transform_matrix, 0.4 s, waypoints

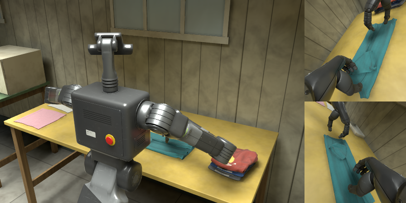R 397 -27 87, 9 8 -99, 73 68 12, 44, tips 15 17 125, 21 76 125, 4 76 126, -13 77 122, -28 79 109. L 396 217 81, 1 0 -100, -82 58 0, 44, tips 15 -17 124, 21 -76 125, 4 -77 125, -12 -77 121, -28 -79 109. Base. Camera -831 -707 905, 78 49 -39, 52 -85 -2
right matrix: -0.680 0.728 0.090 0.397 0.733 0.675 0.078 -0.027 -0.004 0.119 -0.993 0.087; gripper: 0.044; thumb: 0.015 0.017 0.125; index: 0.021 0.076 0.125; middle: 0.004 0.076 0.126; ring: -0.013 0.077 0.122; little: -0.028 0.079 0.109
left matrix: -0.579 -0.815 0.005 0.396 -0.815 0.579 -0.001 0.217 -0.002 -0.005 -1.000 0.081; gripper: 0.044; thumb: 0.015 -0.017 0.124; index: 0.021 -0.076 0.125; middle: 0.004 -0.077 0.125; ring: -0.012 -0.077 0.121; little: -0.028 -0.079 0.109
base: 0.000 0.000 0.000

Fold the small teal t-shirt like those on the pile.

right matrix: -0.882 0.471 0.015 0.382 0.471 0.882 0.027 0.088 -0.001 0.031 -1.000 0.084; thumb: 0.015 0.018 0.125; index: 0.021 0.077 0.125
left matrix: -0.876 -0.483 0.016 0.448 -0.483 0.875 -0.027 0.239 -0.001 -0.031 -1.000 0.075; little: -0.027 -0.079 0.109
